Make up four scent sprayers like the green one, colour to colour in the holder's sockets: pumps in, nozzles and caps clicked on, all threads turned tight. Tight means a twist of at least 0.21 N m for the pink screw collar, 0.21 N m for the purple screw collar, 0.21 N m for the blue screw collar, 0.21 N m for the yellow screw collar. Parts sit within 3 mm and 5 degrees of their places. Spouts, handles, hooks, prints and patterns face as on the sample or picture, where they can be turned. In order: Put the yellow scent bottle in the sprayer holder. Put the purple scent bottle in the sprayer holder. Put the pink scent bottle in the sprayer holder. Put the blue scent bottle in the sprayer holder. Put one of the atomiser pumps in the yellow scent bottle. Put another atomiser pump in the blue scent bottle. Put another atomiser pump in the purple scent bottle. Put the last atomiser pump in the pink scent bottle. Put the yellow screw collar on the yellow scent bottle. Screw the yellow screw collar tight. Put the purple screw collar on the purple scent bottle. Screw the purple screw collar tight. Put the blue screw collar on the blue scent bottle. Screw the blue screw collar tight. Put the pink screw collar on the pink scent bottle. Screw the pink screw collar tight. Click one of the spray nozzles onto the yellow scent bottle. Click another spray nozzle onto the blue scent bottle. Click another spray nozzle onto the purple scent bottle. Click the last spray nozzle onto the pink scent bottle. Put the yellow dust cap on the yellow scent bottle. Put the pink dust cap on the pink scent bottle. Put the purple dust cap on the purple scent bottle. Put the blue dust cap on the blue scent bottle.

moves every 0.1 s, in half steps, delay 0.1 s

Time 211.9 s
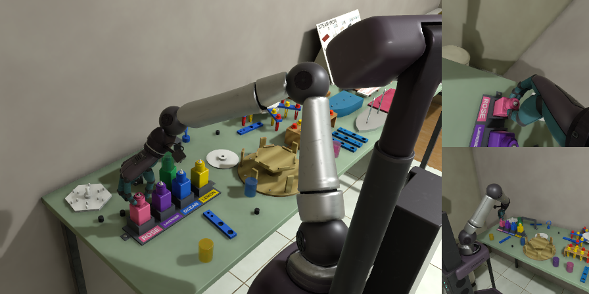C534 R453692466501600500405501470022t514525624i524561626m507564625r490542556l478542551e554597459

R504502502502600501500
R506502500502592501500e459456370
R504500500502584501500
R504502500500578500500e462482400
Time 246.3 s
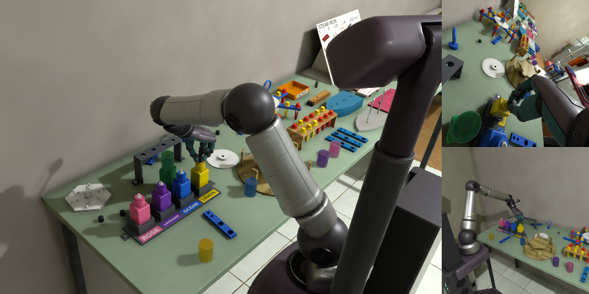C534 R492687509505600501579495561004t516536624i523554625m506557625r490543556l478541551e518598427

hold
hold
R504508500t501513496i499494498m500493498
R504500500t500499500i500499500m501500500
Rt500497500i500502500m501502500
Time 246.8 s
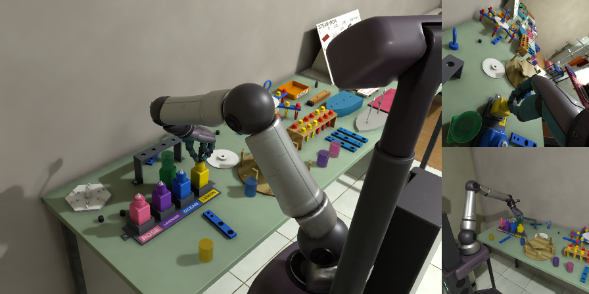C534 R492687509505600501579495561004t516536624i524554625m505557625r490543556l478541551e518598427

R504498500t500496500i500504500m501504500
R501488498500498500500t500493500i501510500m500507500r500499502l500500501
R497474497502492501500t500493500i500511500m500508500r500498504l501499504
R481460488502478501500t500496500i500508500m500505500r500499504l500499503
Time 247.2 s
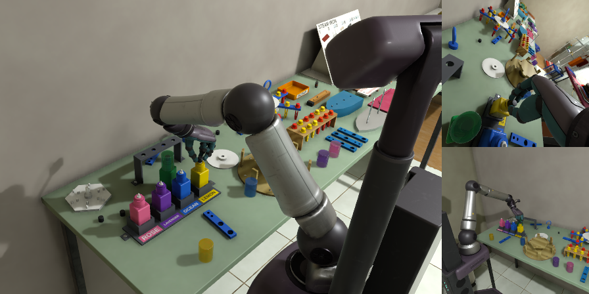C534 R492686509506600500579495562016t515530624i524561625m506563625r490542557l478541552e519597426

R462458476502458501500i499502500m500501500r500497504l501498505
R437470463499434502500r500499505
R419484451499412502500l501499504
R404494445499398502500r500501504
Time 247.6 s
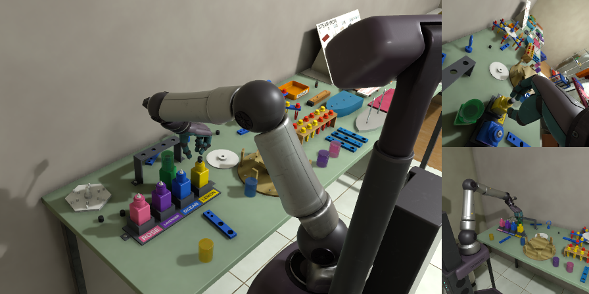C534 R485680506505600502561495579023t515528624i524565625m506566625r490539563l478539557e525593421

R397498440499392502500r500500502
R395498439497390503500r500500501
R396498437497390503500
R395498439497390503500
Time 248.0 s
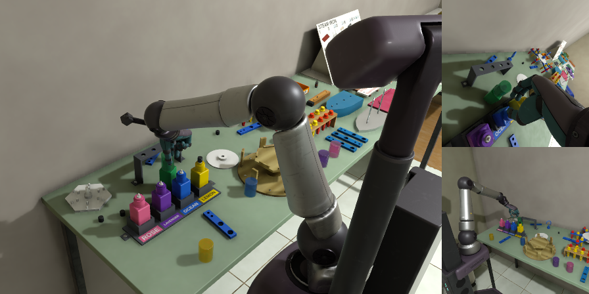C534 R468680496502600503505497600023t515528624i523565625m506565625r490540566l479539559e533589419

R395500439497388503500
R395506439497388501500
R396512442497390501500
R396524442499392502500
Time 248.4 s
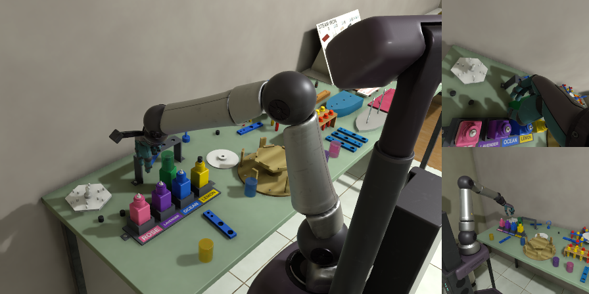C534 R449681485501600502439500580023t515528624i523565625m506565625r490540566l479539559e536589424

R397536444497394503500
R403554447497398503500
R411570452497404503500
R427586461497422503500
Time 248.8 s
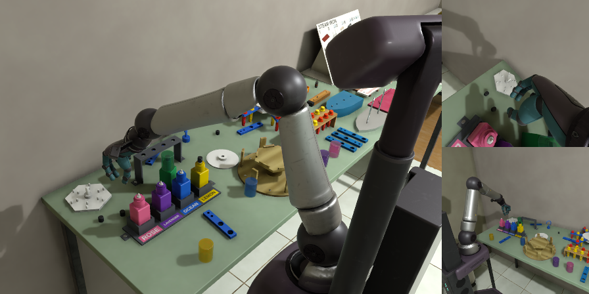C534 R432689475501600501406501533023t515528624i523565625m506565625r490540566l479539559e532595442

R445596471497440503500
R465596481497462503500
R480590490497476501500
R492570494
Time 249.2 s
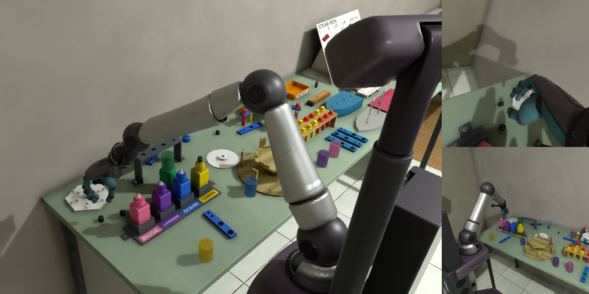C534 R425703472501600501400500507023t515528624i523565625m506565625r490540566l479539559e526606457

R499550497
R501528498
R503514499
hold
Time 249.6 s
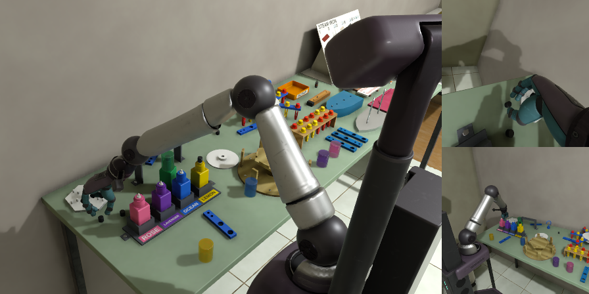C534 R424711471500600500400500504023t515528624i523565625m506565625r490540566l479539559e523609460

hold
hold
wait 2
R502510501499500502500
R501520503
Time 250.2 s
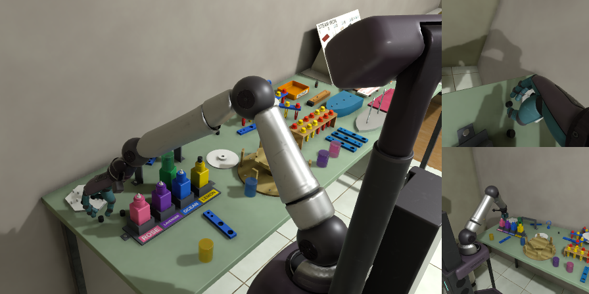C534 R424711471500600500400500504023t515528624i523565625m506565625r490540566l479539559e523609460

R501524503
R500522500
hold
R503506499
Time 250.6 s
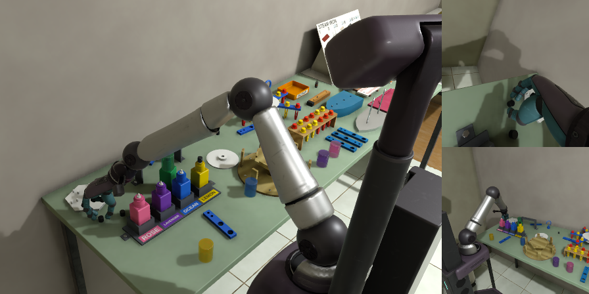C534 R424715471500600500400500504023t515528624i523565625m506565625r490540566l479539559e522611461

hold
hold
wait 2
Rt500503500i500495500m500496500
hold
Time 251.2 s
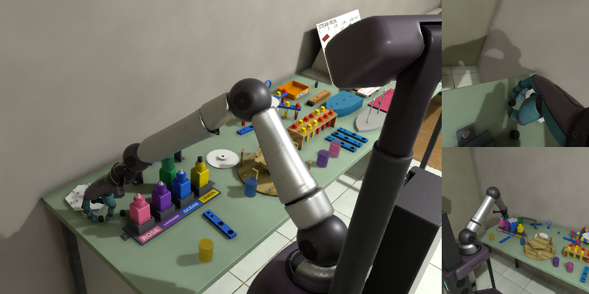C534 R424716471500600500400500504021t516528624i523564625m506565625r490540566l479539559e522611461

Ri500495500m501496500
Rt499503501i500495500m501496500
Ri500495500m500496500
Rt500503500i500495500m500495500
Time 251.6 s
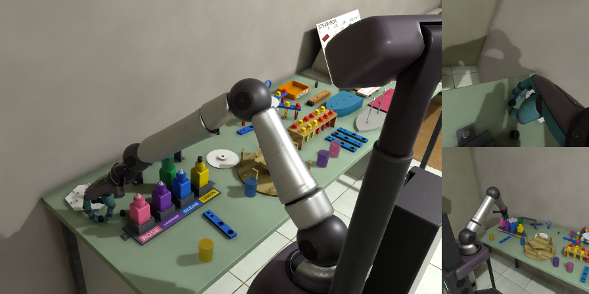C534 R424716471500600500400500504013t515531624i524559626m507560625r490540566l479539559e522611461

Rt500505500i500495500m500495500
Rt500501500m500495500
Rt500504499i500498499m500499499
Rt501509497i499497498m499498498r500501498l500500498
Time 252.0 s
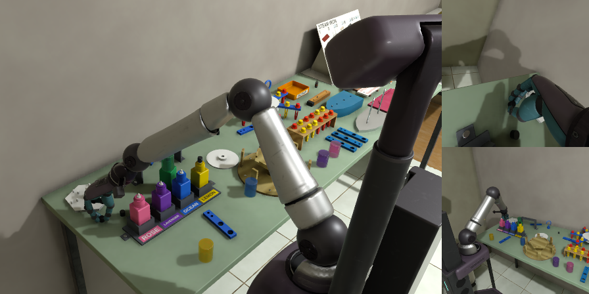C534 R424716471500600500400500504009t515531625i524555626m507556626r490540566l479539559e522611461

R502492501t501510497r500500497l501500497
R502478501t501510498i499496499m500496499
R504452502500504500500t501508498i499495499r500500497l501501497
R506424500500506500500r500500497
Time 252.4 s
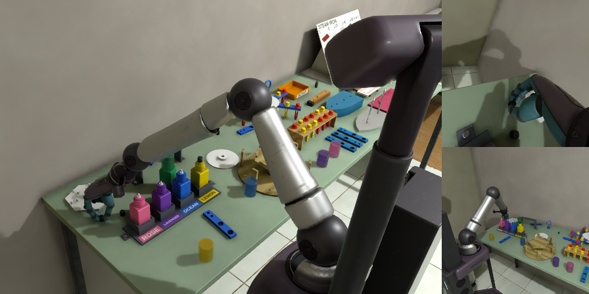C534 R424713472500600500400500504007t515534625i524555626m506557626r490540563l479539556e523610461

R514396504500514500500m500495498l500500498
R523376507500526500500t500508498r500500497l500500498
R538368513500544500500
R552374520500562500500
